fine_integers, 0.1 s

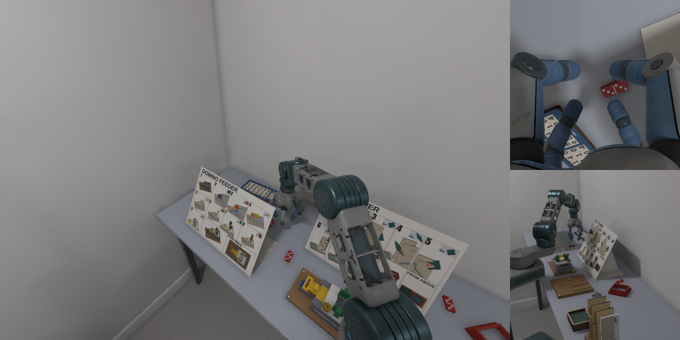R 634 231 89, -1 0 -100, -1 100 0, 53, tips 0 -36 157, 36 0 158, 0 36 157, -36 0 157. Base. Camera 24 188 777, 78 23 -58, 29 -96 0
63395,23074,8946,116,-31353,29,5309,0,-3585,15722,3564,0,15756,0,3624,15737,-3615,0,15747,0,0,0

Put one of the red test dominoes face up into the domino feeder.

64113,26323,7032,4762,-31077,6,5288,0,-3541,15723,3620,0,15739,0,3615,15742,-3569,0,15791,12,0,3
